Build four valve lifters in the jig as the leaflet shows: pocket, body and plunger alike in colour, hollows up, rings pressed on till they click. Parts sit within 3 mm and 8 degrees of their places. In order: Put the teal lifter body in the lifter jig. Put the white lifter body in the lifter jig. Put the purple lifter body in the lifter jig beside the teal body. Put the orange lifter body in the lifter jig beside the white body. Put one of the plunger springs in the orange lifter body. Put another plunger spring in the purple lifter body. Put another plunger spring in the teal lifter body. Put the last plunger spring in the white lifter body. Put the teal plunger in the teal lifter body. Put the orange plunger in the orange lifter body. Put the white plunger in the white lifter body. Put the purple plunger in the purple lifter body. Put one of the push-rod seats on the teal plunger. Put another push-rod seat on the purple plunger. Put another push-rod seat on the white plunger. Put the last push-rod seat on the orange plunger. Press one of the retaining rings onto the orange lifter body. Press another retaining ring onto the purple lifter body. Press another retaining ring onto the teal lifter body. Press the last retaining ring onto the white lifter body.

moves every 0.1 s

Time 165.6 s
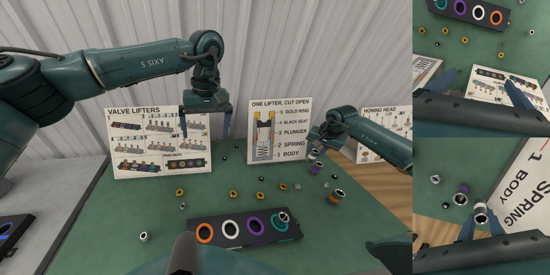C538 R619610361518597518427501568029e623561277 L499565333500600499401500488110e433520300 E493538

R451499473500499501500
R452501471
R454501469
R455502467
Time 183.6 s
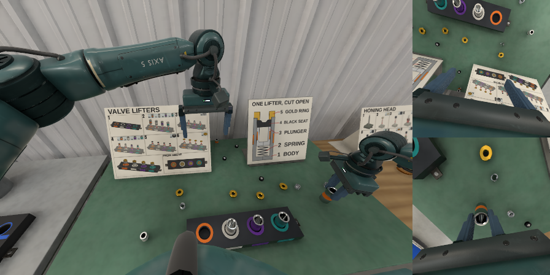C538 R605611314500600500521500598030e634543245 L499565333500600499401500488110e433520300 E493538

R447491492500499501500
R446493493500498501500
R446494493500498501500
R445494494500498501500
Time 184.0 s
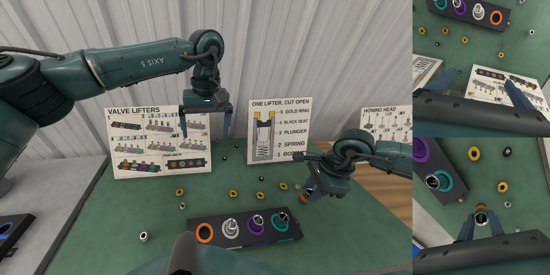C538 R585608312500600501519499598030e633543254 L499565333500600500401500488110e433520300 E493538

R445496494500497501500e492502538
R446497493500496501500e488500543
R446498492500496502500e483499546
R445498491500496502500
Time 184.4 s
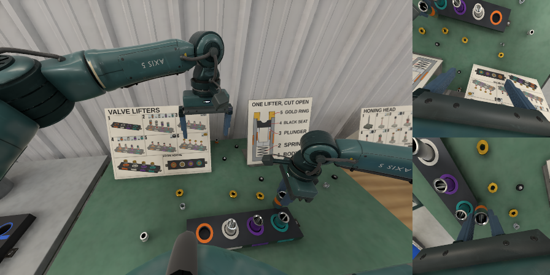C538 R559607308499600501514499599030e628544272 L499565333500600500401500488110e433520300 E493538

R446499491500496502500
R446500491500496501500
R446501490500496501500
R445500491e456502548
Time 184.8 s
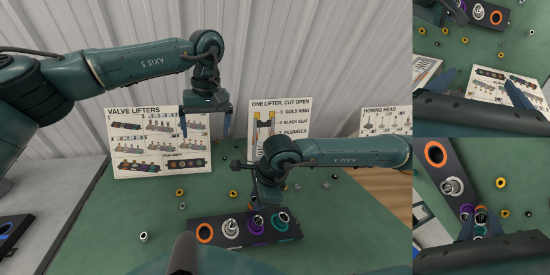C538 R539607305498600502508499600030e613546294 L499565333500600500401500488110e433520300 E493538

R446500492e450501544
R447500492500502500500e446503539
R447500489500504500500e444503534
R449498483500506499500
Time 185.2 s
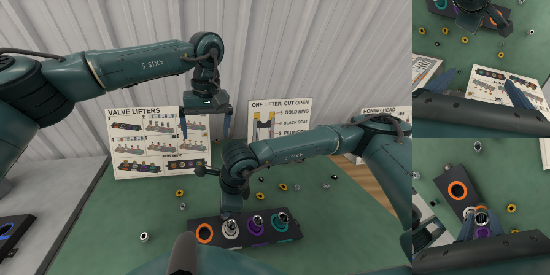C538 R513608300499600502512498599030e590547311 L499565333500600499401500488110e433520300 E493538

R455497477499507498500
R466495474499508498500
R478496474500507499500
R489497484500504499500
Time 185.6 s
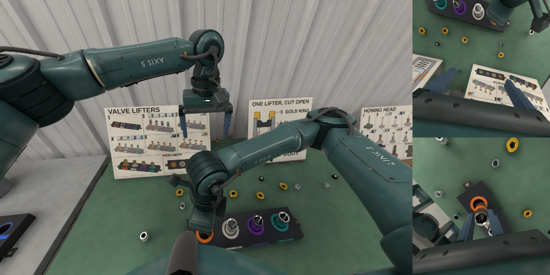C538 R501606291502600502521497598030e569547318 L500565333500600500401500488110e433520300 E493538

hold
hold
hold
R500503500
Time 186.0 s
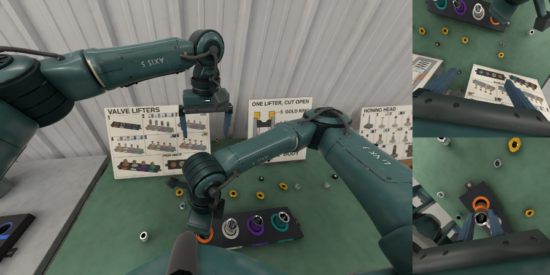C538 R500606290502600502522498597030e567547318 L500565333500600500401500488110e433520300 E493538

R500507500
R500509500500500501500
R501508500
R501508500
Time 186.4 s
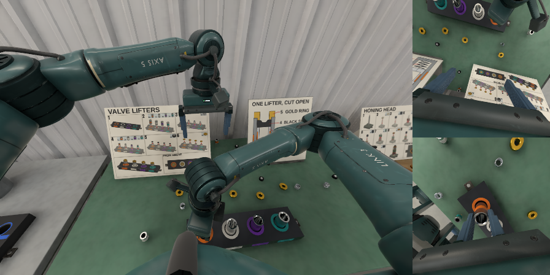C538 R500610290501600502522498597030e568550318 L499565333500600500401500488110e433520300 E493538

R500508500
R500508500
R500508500
R500508500
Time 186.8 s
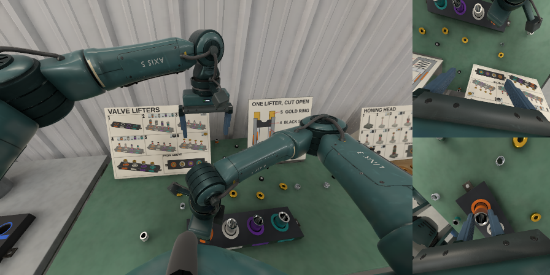C538 R500614290502600502522498598030e568552317 L499565333500600500401500488110e433520300 E493538

R500507500
R500505500
R500503500
hold
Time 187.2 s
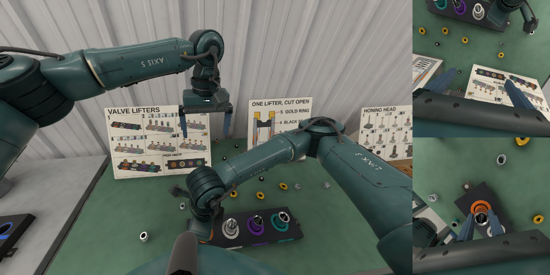C538 R500616290502600502522498598030e568553317 L499565333500600500401500488110e433520300 E493538

hold
hold
R500500500500500500514 L487503493500500500460
R500500500500500500511 L472507486500500500460
L460510480500500500460
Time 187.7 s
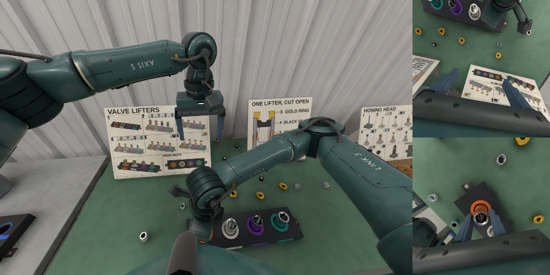C538 R500616290501600502522498598035e568553317 L496565331500600500401500488099e426521299 E493538

L456511477500500500460
L454511476499500500464
L453511476
L453511476
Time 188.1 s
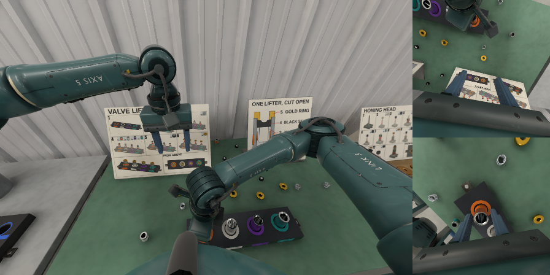C538 R500616290501600502522498598041e568553317 L475571320500600500401500488059e406524292 E493538

R500498500 L453511476e456507472
R500488500 L453511477e457507468
R499479501 L453511476e458509464
R492481506500503500500 L453512476e462512462
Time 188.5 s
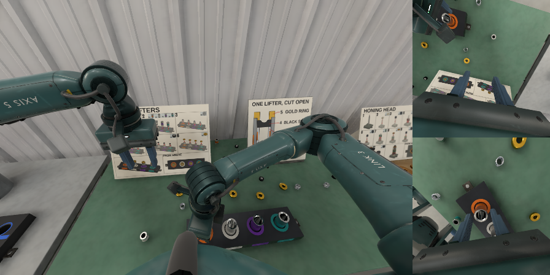C538 R500611290501600502522498597041e568551317 L455575310500600500401500488050e387528278 E493538

R485491512500507499500 L454512476e465513459
R478503522500511499500 L454512477e468511455
R474512530500514500500 L453511477
R471517534500515501500 L453511476
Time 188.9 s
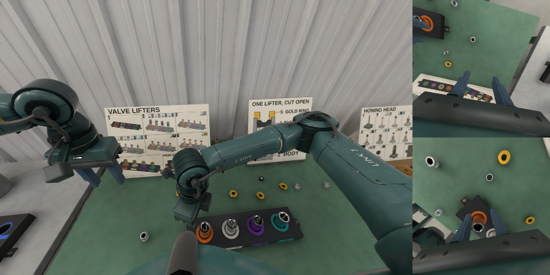C538 R491611299502600502536498593041e562551318 L435580300500600499401500488050e373533259 E493538

R471518535501514501500 L454511476
R474514530501512500500 L454511477
R480510522500510500500 L454511477
R489505512 L454511476
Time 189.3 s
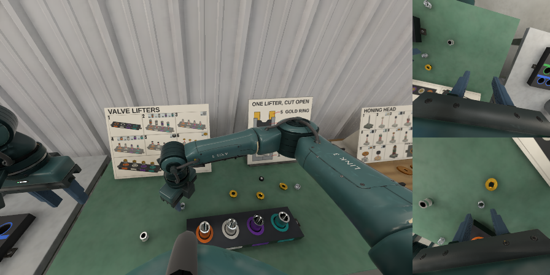C538 R481617310502600502551497586041e554554318 L418584291500600499401500488050e366539234 E493538

L455511476
L461509480
R500500500 L470507485
L484504492
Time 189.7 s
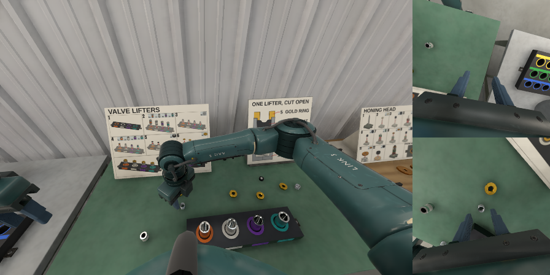C538 R480617312502600502554497584041e553555318 L399589281500600499401500488050e366543215 E493538

hold
hold
hold
R500507500500501500500
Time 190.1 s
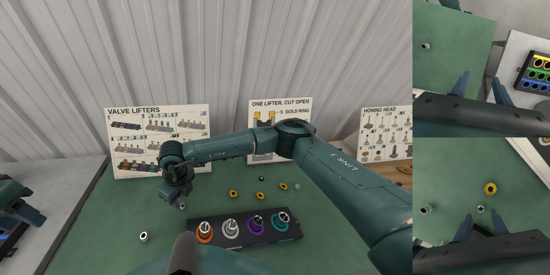C538 R479617312502600502553497584041e553555318 L398589281500600499401500488050e366543213 E493538

R500515500500501500493
R500519499
R500517499500500500489
R500512500
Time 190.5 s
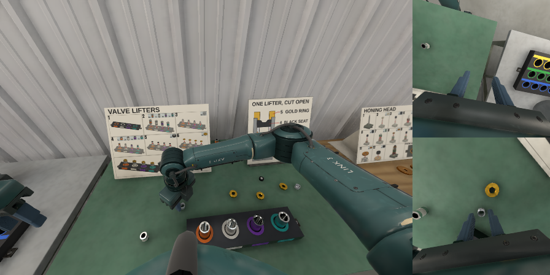C538 R480624312502600502554497584026e552558317 L398589281500600499401500488050e366543213 E493538

R500507500
R500503500
hold
hold
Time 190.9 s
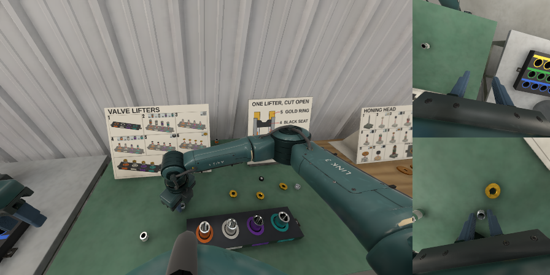C538 R480626312502600502554497584026e552559317 L398589281500600499401500488050e366543213 E493538

R500500500500500500474
hold
hold
hold
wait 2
